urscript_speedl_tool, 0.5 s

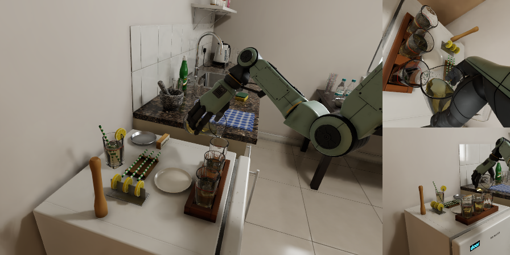R 94 355 749, -15 90 41, -74 17 -65, 91, tips 20 5 149, 28 117 151, 6 112 150, -16 111 146. Camera 527, 4 45 89, 100 -9 0

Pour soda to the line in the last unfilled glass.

speedl(in_tool([0.002, -0.001, -0.013, 0.03, -0.24, 0.04]), a=5)
rq_move(88)
set_thumb([0.000, 0.000, 0.000])
set_index([0.000, 0.000, 0.000])
set_middle([0.000, 0.000, 0.000])
set_ring([0.000, 0.000, 0.000])
